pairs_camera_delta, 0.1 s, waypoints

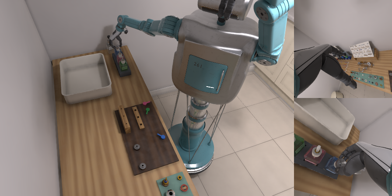R -235 -411 1707, 19 64 75, -97 23 5, 31, tips 16 24 125, 24 69 125, 6 70 126. L 214 -239 568, -9 78 63, 46 -52 71, 96, tips 15 12 123, 21 -106 124, 4 -106 125. Base. Camera 1133, 0 -66 -75

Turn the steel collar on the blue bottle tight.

R: position x=+0 y=+1 z=+0 rotation rx=+0.0 ry=+5.1 rz=+5.8 grip=-2 thumb thumb_x=+0 thumb_y=+2 thumb_z=+0 index index_x=+0 index_y=+0 index_z=+0 middle middle_x=+0 middle_y=-1 middle_z=-1 | L: position x=+1 y=+0 z=+0 rotation rx=+0.4 ry=+0.4 rz=-0.3 | base forward=+1 left=+0 turn_left=+0.0
